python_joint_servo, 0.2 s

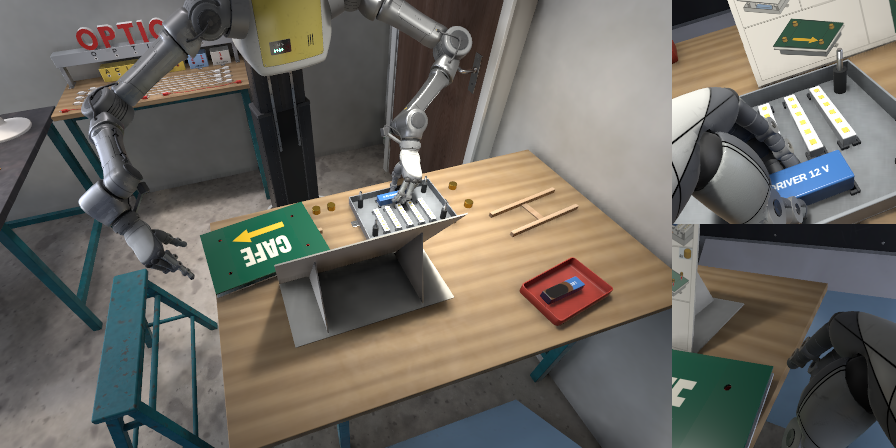R joints 1 63 -5 91 92 -47 10, 559 -526 99, 4 57 -82, 99 -11 -3, 71, tips 9 -9 133, 17 109 135, 7 47 80, -11 43 71. L joints 42 54 -84 109 11 -36 97, 565 121 30, -7 -36 -93, -98 18 1, 24, tips 15 -28 134, 26 -68 136, 8 -69 135, -11 -46 60. Torso joints 829. Base. Camera 1281 -440 819, -63 30 -71, 47 88 -4
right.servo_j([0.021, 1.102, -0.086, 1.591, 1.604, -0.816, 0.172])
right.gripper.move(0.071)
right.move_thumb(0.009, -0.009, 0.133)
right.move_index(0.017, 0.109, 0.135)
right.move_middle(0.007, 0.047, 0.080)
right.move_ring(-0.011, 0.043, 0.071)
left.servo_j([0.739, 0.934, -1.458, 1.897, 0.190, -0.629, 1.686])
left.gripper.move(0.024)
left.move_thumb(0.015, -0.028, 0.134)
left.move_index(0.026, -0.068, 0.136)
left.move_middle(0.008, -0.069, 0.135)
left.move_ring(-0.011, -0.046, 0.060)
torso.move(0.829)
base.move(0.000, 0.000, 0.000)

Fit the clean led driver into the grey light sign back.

right.servo_j([0.029, 1.100, -0.091, 1.584, 1.604, -0.819, 0.171])
right.move_index(0.017, 0.111, 0.135)
right.move_ring(-0.010, 0.043, 0.071)
left.servo_j([0.724, 0.912, -1.458, 1.862, 0.186, -0.614, 1.681])
left.gripper.move(0.008)
left.move_thumb(0.016, -0.061, 0.122)
left.move_index(0.023, -0.051, 0.130)
left.move_middle(0.007, -0.056, 0.130)
left.move_ring(-0.011, -0.045, 0.061)
